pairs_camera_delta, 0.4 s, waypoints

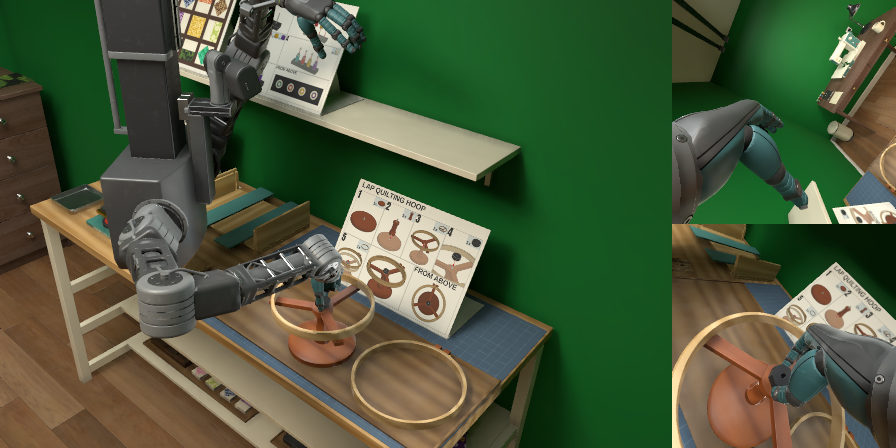R -31 184 1546, -2 86 50, 21 -49 85, 17, tips 15 25 124, 15 69 125, 7 44 63, -10 43 56. L 1 -354 1308, 54 73 43, -53 -10 84, 96, tips 15 12 123, 21 -106 124, 4 -106 125, -13 -107 122. Base. Camera 1098, 3 -86 -51

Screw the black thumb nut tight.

R: position x=+0 y=+0 z=+2 rotation rx=-0.9 ry=+30.6 rz=+18.1 grip=-15 thumb thumb_x=+2 thumb_y=+19 thumb_z=-5 index index_x=+2 index_y=-19 index_z=-5 middle middle_x=+0 middle_y=+0 middle_z=+0 ring ring_x=+0 ring_y=+1 ring_z=-1 | L: position x=+0 y=+0 z=+0 rotation rx=+0.0 ry=+0.0 rz=+0.0 | base forward=+0 left=+0 turn_left=+0.0
